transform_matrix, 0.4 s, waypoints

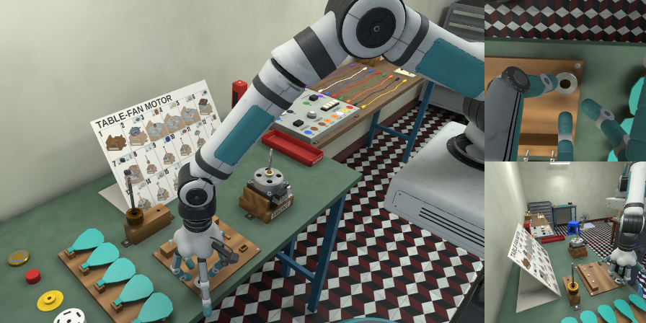R 442 442 58, 0 0 -100, 79 61 0, 38, tips 0 -27 147, 113 -37 129, 16 22 147, -16 22 147, -110 -36 131. Base. Camera 4 819 761, 54 -62 -57, -74 -68 4
matrix: -0.613 0.790 -0.002 0.442 0.790 0.613 -0.003 0.442 -0.001 -0.004 -1.000 0.058; gripper: 0.038; thumb: 0.000 -0.027 0.147; index: 0.113 -0.037 0.129; middle: 0.016 0.022 0.147; ring: -0.016 0.022 0.147; little: -0.110 -0.036 0.131
base: 0.000 0.000 0.000

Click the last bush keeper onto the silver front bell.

matrix: -0.613 0.790 -0.001 0.439 0.790 0.613 -0.002 0.442 -0.001 -0.002 -1.000 0.025; middle: 0.016 0.022 0.146; little: -0.113 -0.037 0.128
